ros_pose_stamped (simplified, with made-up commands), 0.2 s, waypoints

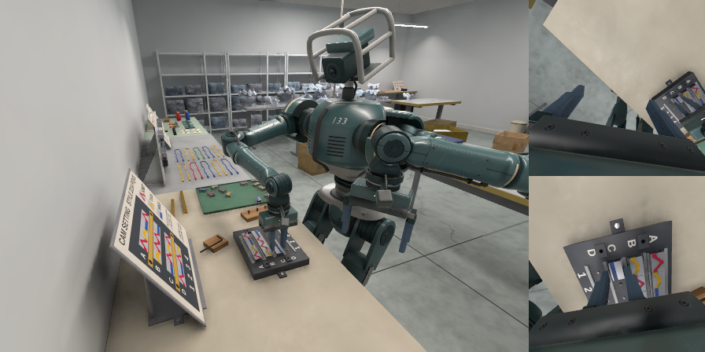R 357 72 55, 0 0 -100, 98 -18 0, 26. L 297 349 232, 0 0 -100, 39 -92 0, 110. Base. Camera 752 634 574, -49 -79 -38, -85 53 0
right_pose: {position: {x: 0.3574, y: 0.0724, z: 0.0549}, orientation: {x: 0.767, y: 0.642, z: 0.002, w: 0.000}}
right_gripper: {position: 0.0263}
left_pose: {position: {x: 0.2973, y: 0.3493, z: 0.2323}, orientation: {x: 0.980, y: 0.201, z: 0.002, w: 0.001}}
left_gripper: {position: 0.1100}
base: {forward: 0.0000, left: 0.0000, turn_left: 0.000}

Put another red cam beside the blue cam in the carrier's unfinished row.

right_pose: {position: {x: 0.3581, y: 0.0537, z: 0.0669}, orientation: {x: 0.765, y: 0.644, z: 0.002, w: -0.001}}
left_pose: {position: {x: 0.2973, y: 0.3486, z: 0.2322}, orientation: {x: 0.980, y: 0.197, z: 0.002, w: -0.003}}
base: {forward: -0.0006, left: 0.0000, turn_left: 0.000}
